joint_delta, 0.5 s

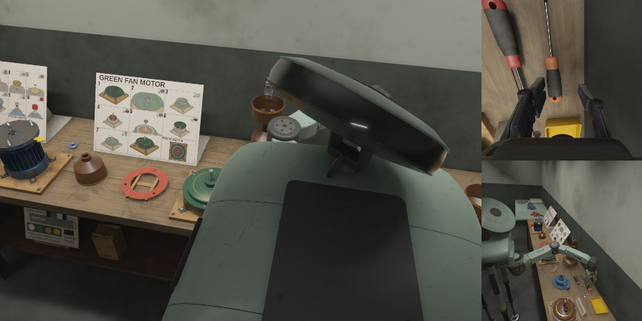R joints -27 96 89 80 89 88 43, 836 -142 69, 13 -1 -99, 99 -11 13, 58. Torso joints 594. Base. Camera -297 66 934, 74 16 -65, 22 -98 1

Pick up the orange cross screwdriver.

R489471532537530467436489 B500500500
